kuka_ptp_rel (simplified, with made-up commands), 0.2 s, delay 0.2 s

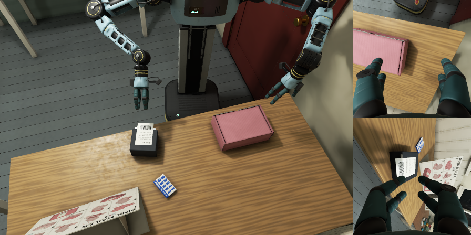R joints 0 75 -28 130 6 -51 75, 492 -310 163, 82 -5 -57, 57 -3 82, 23, tips 19 -20 131, 19 19 131, -19 20 131, -19 -20 131. L joints 91 69 -97 99 94 -78 -38, 480 325 197, 6 -13 -99, -38 91 -14, 112, tips 19 66 131, 19 -66 131, -19 -66 131, -19 66 131. Torso joints 737. Base. Camera 1121 -185 1140, -50 3 -87, 5 100 0

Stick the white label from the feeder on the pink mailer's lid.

R: PTP_REL {A1 -0.89, A2 1.08, A3 0.43, A4 0.67, A5 -0.55, A6 0.21, A7 1.28}
R: GRIP(23.7)
L: PTP_REL {A1 0.22, A2 0.64, A3 0.07, A4 1.11, A5 -0.20, A6 -0.09, A7 0.49}
SET_base({forward 1.3, left 0.1, turn_left 0.09})
